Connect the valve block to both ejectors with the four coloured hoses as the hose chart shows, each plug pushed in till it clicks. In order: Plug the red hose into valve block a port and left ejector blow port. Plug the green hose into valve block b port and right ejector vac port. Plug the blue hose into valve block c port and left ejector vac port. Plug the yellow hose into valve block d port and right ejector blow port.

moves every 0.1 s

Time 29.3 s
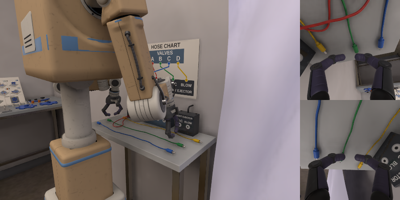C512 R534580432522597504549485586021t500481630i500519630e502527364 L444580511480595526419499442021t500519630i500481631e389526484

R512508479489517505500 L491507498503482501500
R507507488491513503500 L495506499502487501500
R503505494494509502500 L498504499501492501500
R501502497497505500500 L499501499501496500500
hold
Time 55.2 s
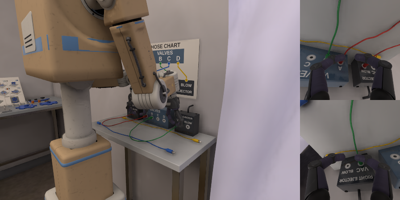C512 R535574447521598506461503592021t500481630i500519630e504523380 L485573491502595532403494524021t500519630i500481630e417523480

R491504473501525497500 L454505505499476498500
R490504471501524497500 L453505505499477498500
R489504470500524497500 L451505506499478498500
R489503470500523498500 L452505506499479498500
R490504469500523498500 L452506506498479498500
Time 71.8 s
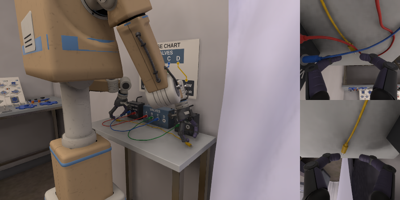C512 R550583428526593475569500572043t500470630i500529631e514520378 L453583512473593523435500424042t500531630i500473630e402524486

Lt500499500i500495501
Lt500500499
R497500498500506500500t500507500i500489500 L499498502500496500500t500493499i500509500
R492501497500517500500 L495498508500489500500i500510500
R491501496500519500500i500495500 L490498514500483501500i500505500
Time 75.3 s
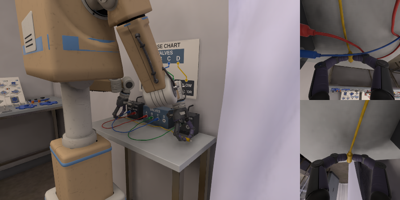C512 R545583429522594474576501565009t500486630i500512630e512521380 L454582510470594516455501411007t500513629i500489630e405524485

R489487514501467503500t500505497i500492496 L499485495499531497500
R488490515501465503500t500506497i500491495 L504487493499533497500
R488491517502465503500i500490494 L511489489499532497500
R488491518502465503500t500507496i500488493 L518491485500531498500
R488492518502467502500t500508496i500487493 L524493482500528499500
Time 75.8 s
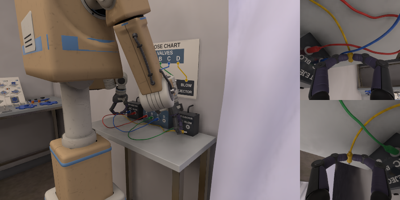C512 R539578438528596492524502597008t500487629i500511630e509523377 L458576506488595527414504449007t500513630i500489631e398525484

R487492519502466501500 L530493480500526500500
R486492520501466501500i500487493 L533494478500525502500
R486492521501466501500 L534495477500524503500
R486492522501467500500 L534495477501522503500
R485492523502467499500 L535495476501522504500
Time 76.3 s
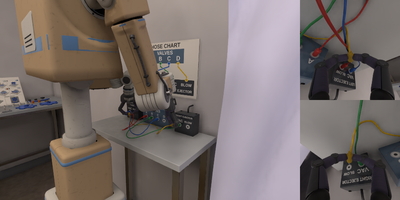C512 R532574450526596511463500593007t500487629i500511630e506523378 L476574495498595531400500492007t500513630i500489631e410524482

R486493522502468498500 L533495477501522506500
R485494522502467498500 L532495477502524507500
R487496519501469499500 L527496480502523506500
R490496515501472499500 L521496484502521505500
R493497510501478499500 L514497489501518504500
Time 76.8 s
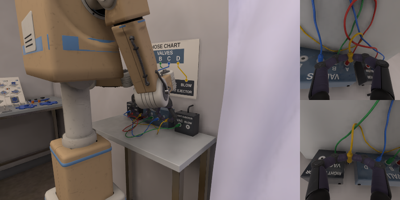C512 R526572461518595526419500558007t500487629i500511630e506522382 L492572485500594535406488532007t500513629i500489631e426519478

R496498505501484500500 L507498494500514502500
R498499501501490500500t500507496i500489494 L502498497499509501500
Rt500504498i500493497
R499498499500499500500t500503498i500494497
L499499500
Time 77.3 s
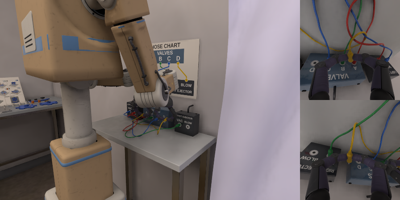C512 R525572462514594530410500544008t500487630i500511630e506522383 L494572483503594535412486545007t500513629i500489631e427518478

hold
L499499500
hold
hold
L498499500
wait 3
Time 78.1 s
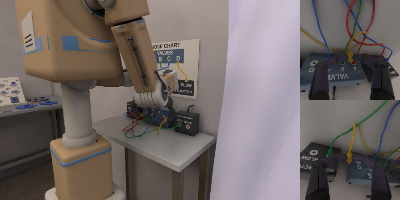C512 R525572462514595530410499544008t500486630i500511630e505522383 L494572484503594535412486545007t500513629i500489631e427518478

B500500495
B500500482
L499498499501500500500 B500500464
B500500449
B500500439
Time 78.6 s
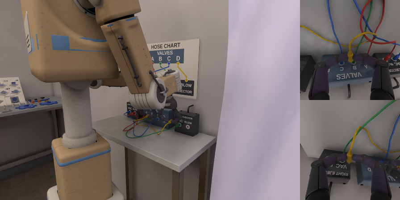C512 R530572452517595528416499554008t500486630i500511630e503522376 L502572477507593535417486555007t500513629i500489631e433518478

B500500439
B500500444
R499499500 L499499500 B500500458
B500500476
hold
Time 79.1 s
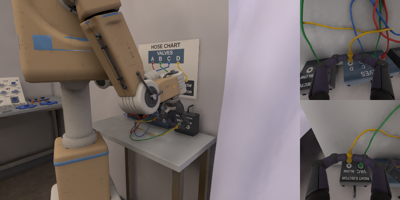C512 R536572437521595525425499566008t500486630i500511630e497522365 L512572465512593534427485566007t500513629i500489631e445518478

hold
B500500500
hold
hold
hold
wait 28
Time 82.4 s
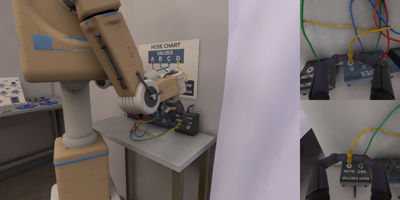C512 R536572437521595525425499566008t500486630i500511630e497522365 L512572466512593533427486566007t500513629i500489631e446518478

R501500502 L500500501
R503501506500500499500 L502502504
R508504511 L504504507
R512506515 L506506510
R514507518i500493496 L508508512
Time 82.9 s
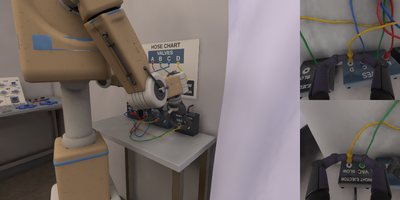C512 R539575441522594524425500566008t500486630i500511630e502519367 L514574468512593534427486566007t500513629i500489631e447517479

R514507518500499500500t500505498i500491495 L509508512
R512506514t500506497i500490494 L507506510500499499500
R508503510t500507497i500489493 L504503506
R503500505t500508496i500488492 L501501503
Rt500507497i500489494
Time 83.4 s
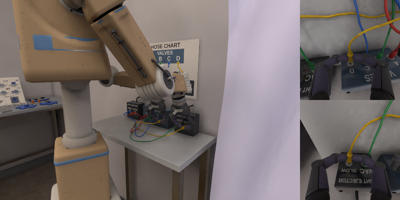C512 R545578448521595524424500566007t500487630i500511630e508513374 L517578473512593534426486566007t500513629i500489631e449516480

Rt500503498i500493496
Rt500503499i500494497
R499499499
R499501499 L501500501500501500500
R500503500t500504498 L503501502500502500500
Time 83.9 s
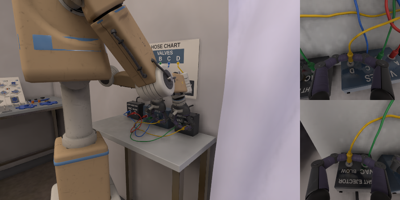C512 R545578448522594525424500566008t500486630i500511630e508514373 L518578473512593533427486566007t500513629i500489631e449516480

R500502501
R500500502 L500499501
R501499502 L500499501
R501499502 L500500502
R501499502 L501500502
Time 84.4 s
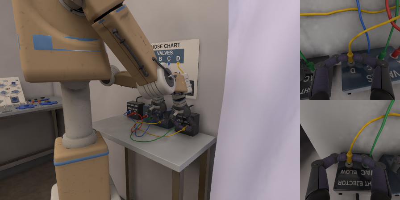C512 R546579449522595525424500566008t500486630i500511630e508512375 L519579474513593533427486567007t500513629i500489631e450515481

R501499502 L501500503
R502498503 L502499503
R502497503 L502498503
hold
Rt500505497
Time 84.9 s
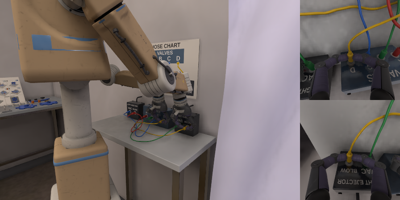C512 R547579450522594525424500565008t500486630i500511630e509511376 L520579475513593533427486567007t500513629i500489630e451514481

Rt500506497i500493496
R500498501t500507496i500491495
Rt500509495i500487493 L501499501t500489494i500517489
R501498502t500514492i500480487 L502499502t500484490i500524482
R502497503t500517488i500475481 L503499504t500483488i500526480
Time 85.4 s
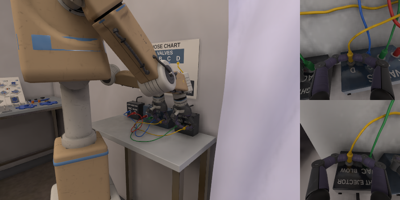C512 R547579450521595524424500565007t500488629i500511630e509511377 L520579475513593533427486567007t500513629i500489630e451514481

R504497505t500516489 L505498506t500482488
R506497508t500516489i500474481 L506499507
R507497509 L507498508
R507496509 L508498510
R507496509
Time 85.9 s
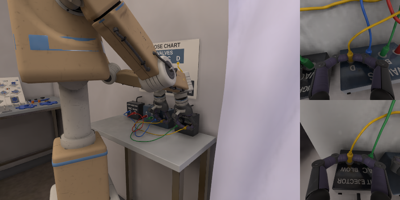C512 R549579452521595524424500565006t500488629i500511630e510508380 L522579477512593534427486567007t500513629i500489630e453513481

hold
L505499506
hold
R503496505t500512492i500479487 Lt500486492i500521486
R501497503t500504498i500492497 L503499503t500495497i500508496
R500499500t500499500i500501500 L501498501t500501500i500499500
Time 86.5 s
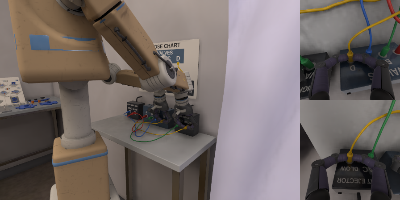C512 R549579452522594525424500565007t500487629i500511630e511508380 L522579477513593534427486567008t500514630i500490630e453513481

R500499500t500497500i500502500 L500498500t500503500i500497500
R499499500
R498497499i500501500 L499497499
R497495498 L497495498
R497492497t500501500 L496492497
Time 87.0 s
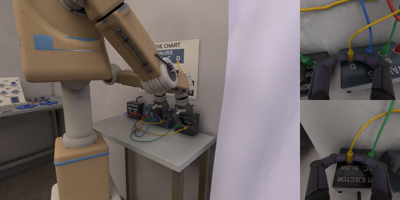C512 R549579452522594525424500565012t500485629i500514630e510509379 L522578477513593533427486567013t500517630i500487630e452513481

R497489496t500499500i500501500 L496488496501500499500t500501500i500497500
R497483493499502499500i500502500 L494482493502499497500t500501500
R499477488497503497500t500494500i500506500 L489476490503499495500t500504500i500493500
R504473480496504496500t500490501i500511500 L478473487503498493500t500509500i500489500
R509472474496504496500t500495501i500506500 L469474483502498493500t500505500i500494500
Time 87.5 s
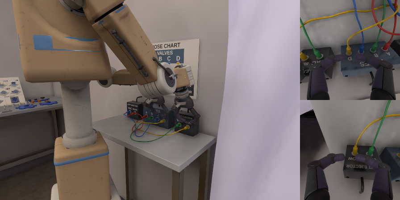C512 R550570447526594521427505568022t500480629i500519630e509512375 L518569473519591536425489566024t500521630i500480630e447517483

R511474473498501500500t500489502i500511500 L469477484498499498500t500510502i500490500
R511480477500498505500t500492502 L476482488493501505500i500493500
R509487483500497507500 L485488493491501507500
R506492489501497505500t500498500 L490493496493501506500t500502499
R502496495500498503500t500500499
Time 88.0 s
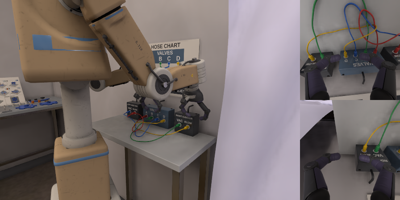C512 R555561437519596522425500566043t500469631i500529630e506513376 L506561467515595526426493567043t500530631i500471631e438522477

L497498499
Rt500500499 L498499500500500500500
hold
hold
hold
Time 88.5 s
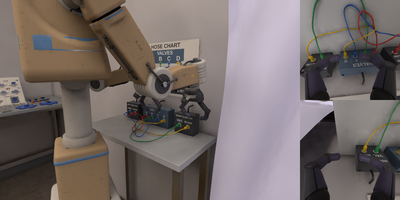C512 R555561437519596521425500566043t500469630i500530630e506513376 L506561467515595526426493567043t500530630i500470631e438523477

hold
hold
hold
hold
hold
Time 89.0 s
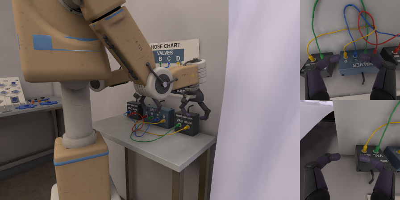C512 R555561437519596521425500566043t500469630i500530630e506513376 L506561467515595526426493567043t500530630i500470631e438523477

done
